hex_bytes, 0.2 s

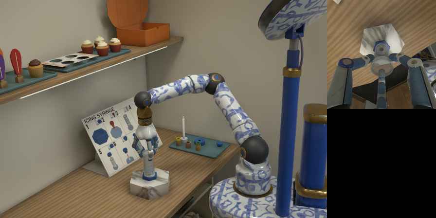R -101 775 1540, 2 100 2, 97 -1 -24, 41, tips 0 -28 145, 26 14 146, -24 15 146. Camera 940, -2 35 94, 100 4 0

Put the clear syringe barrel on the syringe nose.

8077FE8037E1813CF3D11800800800800800800800800800
